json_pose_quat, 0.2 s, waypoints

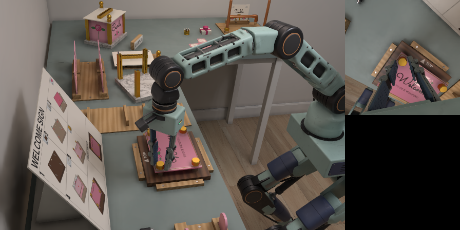R 648 139 70, 0 -1 -100, 78 -63 1, 32. Base. Camera 823 893 761, -21 -80 -57, -97 21 6
{"arm": {"position": [0.648, 0.139, 0.070], "rotation": [0.004, 0.902, 0.432, -0.001], "gripper": 0.032}, "base": [0.000, 0.000, 0.000]}

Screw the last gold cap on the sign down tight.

{"arm": {"rotation": [0.003, 0.822, 0.570, -0.002]}}
